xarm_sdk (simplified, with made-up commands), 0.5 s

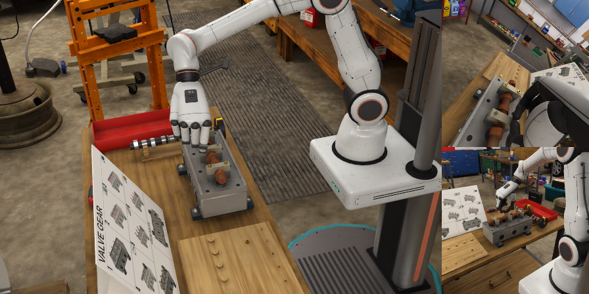R 565 -3 152, 2 -1 -100, 13 99 -1, 0, tips 24 53 155, 26 78 157, 10 64 89, -14 61 79, -31 59 73. Base. Camera 758 1172 958, -17 -81 -56, -97 24 -5
arm.set_servo_cartesian([565.4, -3.0, 152.3, -179.7, 1.4, 172.5])
arm.set_gripper_position(0)
arm.move_thumb(24.2, 53.5, 155.1)
arm.move_index(26.0, 77.8, 157.2)
arm.move_middle(9.5, 64.5, 88.7)
arm.move_ring(-14.3, 61.5, 79.5)
arm.move_little(-31.4, 58.9, 72.6)
base.move(0.0, 0.0, 0.0)

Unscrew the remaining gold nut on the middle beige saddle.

arm.set_servo_cartesian([564.7, -2.0, 149.6, -179.8, -0.2, 189.6])
arm.move_thumb(26.1, 65.4, 149.0)
arm.move_index(27.9, 67.8, 152.0)
arm.move_middle(9.5, 64.5, 88.6)
arm.move_ring(-14.4, 61.8, 78.9)
arm.move_little(-30.9, 58.9, 72.7)
